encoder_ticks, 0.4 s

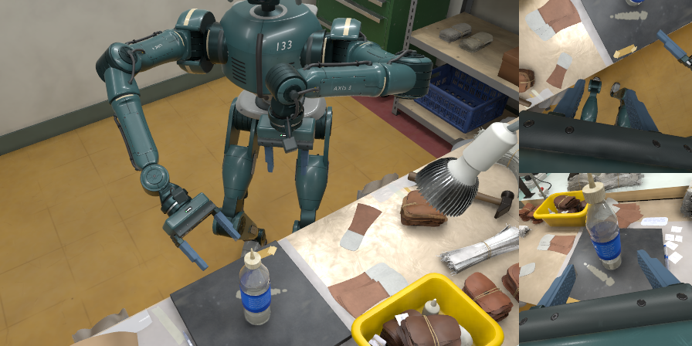R joints 109 14 -139 73 -141 -21 -106, 633 21 919, 39 78 -49, 90 -44 2, 92. L joints 111 31 -90 84 108 -103 -122, 488 143 1053, -1 1 -100, 5 -100 -1, 60. Torso joints 315. Camera 1217 295 1733, -70 -21 -68, -24 97 -5
3286,2211,466,2876,440,1809,839,92,3314,2397,1023,3001,3275,874,662,60,315

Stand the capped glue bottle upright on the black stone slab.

done
